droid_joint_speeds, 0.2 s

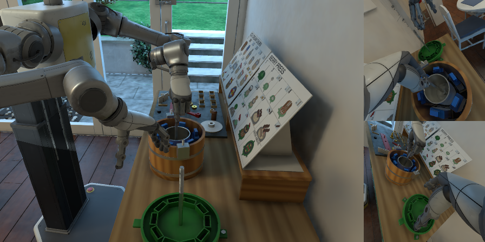R joints -11 89 12 131 97 -55 -11, 461 -409 1056, 0 0 -100, 68 73 0, 104, tips 9 -10 133, 25 112 135, 6 113 135, -11 113 131. L joints 66 28 -67 118 56 -66 31, 513 -124 1009, -1 0 -100, -34 94 0, 0, tips 17 -40 134, 18 -59 136, 7 -48 68, -11 -47 60. Torso joints 774. Base. Camera 637 -931 1463, -11 86 -50, 99 14 2

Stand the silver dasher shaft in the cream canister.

[0.00, 0.00, 0.00, 0.00, 0.00, 0.00, 0.00, 0.00, 0.000, 0.000, 0.000, 0.000, 0.000, 0.000, 0.000, 0.000, 0.000, 0.000, 0.000, 0.000, -0.01, -0.02, -0.02, -0.02, -0.02, 0.01, 0.00, 1.00, 0.000, 0.000, -0.005, 0.000, 0.000, 0.000, 0.000, 0.000, 0.000, 0.000, 0.000, 0.000, 0.000, 0.000, 0.000, 0.00]
